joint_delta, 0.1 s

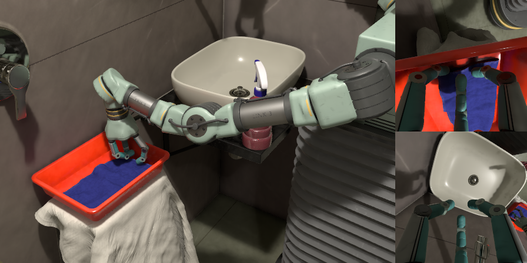R joints 123 19 -108 49 -111 134 70, 591 -199 1097, 0 0 -100, 0 100 0, 30, tips 0 -23 147, 20 12 147, -20 12 147. L joints 62 18 -12 41 74 -137 69, 619 356 714, -10 -4 -99, -92 -38 10, 37, tips 0 30 142, 30 -17 147, 13 7 121. Torso joints 236. Camera -185 1056 1482, 52 -66 -54, -79 -61 -1

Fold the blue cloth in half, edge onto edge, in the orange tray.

R500500500500500500500501t500500500i500500501m500500501 L502502499495497506492499t500499499i500500500m500500500
